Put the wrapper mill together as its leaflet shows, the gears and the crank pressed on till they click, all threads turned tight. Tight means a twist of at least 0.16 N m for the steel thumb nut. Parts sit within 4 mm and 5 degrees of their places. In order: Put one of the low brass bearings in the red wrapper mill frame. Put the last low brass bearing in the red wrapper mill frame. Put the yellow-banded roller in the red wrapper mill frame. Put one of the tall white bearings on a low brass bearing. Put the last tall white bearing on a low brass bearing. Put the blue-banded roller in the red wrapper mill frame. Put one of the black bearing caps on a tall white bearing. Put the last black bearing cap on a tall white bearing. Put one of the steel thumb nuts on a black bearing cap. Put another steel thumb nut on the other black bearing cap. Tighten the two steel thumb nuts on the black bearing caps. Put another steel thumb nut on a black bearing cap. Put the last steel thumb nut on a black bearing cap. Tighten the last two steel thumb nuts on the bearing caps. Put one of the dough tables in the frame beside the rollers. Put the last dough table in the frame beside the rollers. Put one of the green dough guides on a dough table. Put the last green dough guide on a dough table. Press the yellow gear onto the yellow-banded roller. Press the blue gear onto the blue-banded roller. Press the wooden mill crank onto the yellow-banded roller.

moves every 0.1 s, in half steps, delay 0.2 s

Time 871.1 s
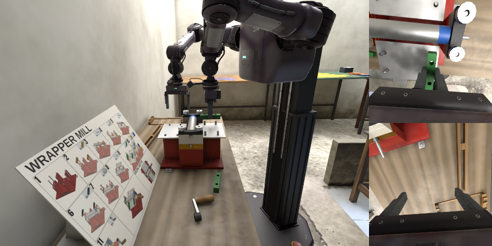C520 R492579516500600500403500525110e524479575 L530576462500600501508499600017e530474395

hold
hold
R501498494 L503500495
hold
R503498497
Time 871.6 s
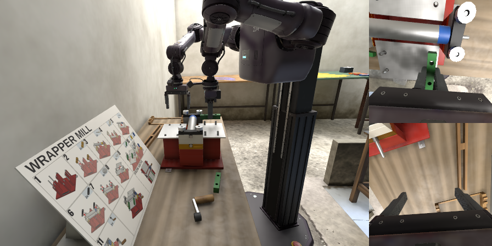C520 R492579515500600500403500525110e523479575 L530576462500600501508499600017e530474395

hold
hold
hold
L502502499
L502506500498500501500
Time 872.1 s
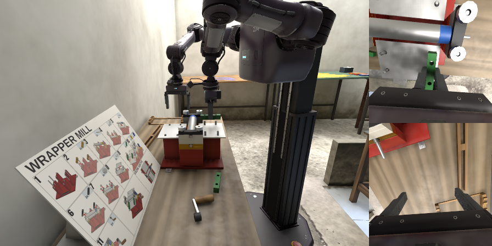C520 R492579515500600500403500525110e523479575 L530576462500600501507499600017e530474395

L502510500
L502510500
L502508499
L502508499
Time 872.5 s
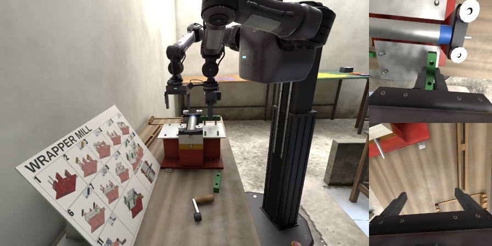C520 R492579515500600500403500525110e523479575 L530578462500600499508501600017e530476397

L502510499
L502510499
L502508499
L502508499
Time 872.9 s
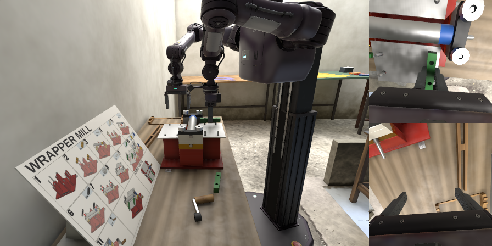C520 R492579515500600500403500525110e523479575 L530581462500600500507500600017e529477397

L502510499
L502510499500502500514
hold
hold
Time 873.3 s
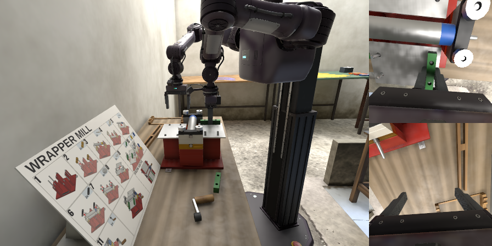C520 R492579515500600500403500525110e523479575 L530583462500600499508501600017e529478397

hold
hold
hold
hold
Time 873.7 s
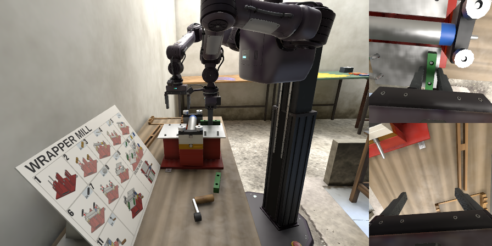C520 R492579515500600500403500525110e523479575 L530583462500600499508501600031e529479397

hold
L502498499
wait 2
L502488499
L503468497
L502458486500492500507
L502462469500482500500
L501470447500470500500
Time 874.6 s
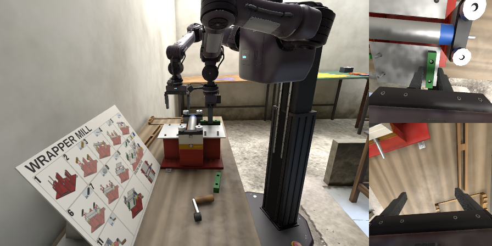C520 R492579515500600500403500525110e523479575 L530578461500600499508501600031e530475395

L500478419500454500500
L499478401500442500500
L498478386500436500500e564490395
L500478386500436500500
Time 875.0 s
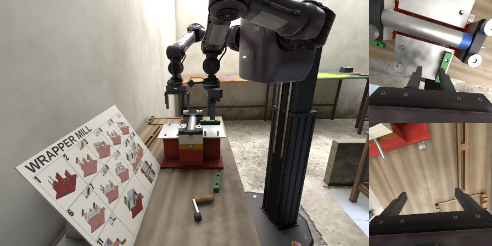C520 R492579515500600500403500525110e523479575 L530572448500600500479500598038e538473377

L500478395500440500500e577484419
L500486413498450500500e564478442
L500500436498462500500e545494462
L499512454500472500500e529512474
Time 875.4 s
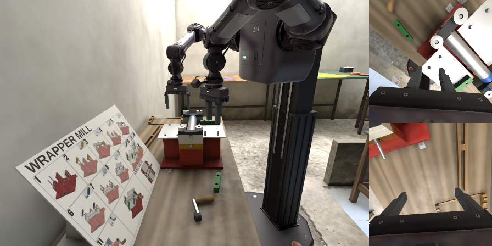C520 R492579515500600500403500525110e523479575 L529568423500600500437500577038e554470359

L498520467500480500500e517518482
L501538463500480500500e515522481
L500558451500472502500e522542472
L501574438500466500500
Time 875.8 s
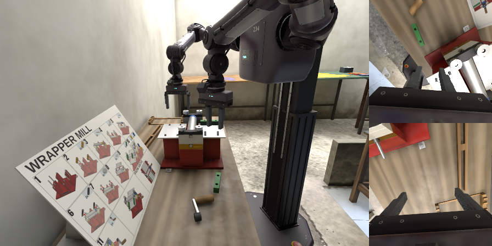C520 R492579515500600500403500525110e523479575 L529571414500600500422500563038e560473353

L501584430500460500500
L501582432500460502500e534556474
L501572440500466502500e530560479
L500558459500476500500e518546488
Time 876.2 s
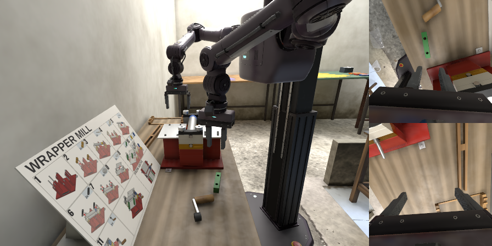C520 R492579515500600500403500525110e523479575 L528591398500600500406500535038e567485346

L501544480500488500500e505530497
L501528494
L502510500
hold
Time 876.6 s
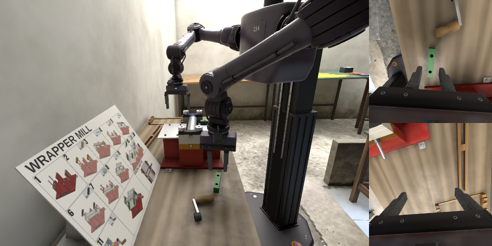C520 R492579515500600500403500525110e523479575 L528601392501600500403500524038e570493344

hold
L502500500
L502508500
L501522502
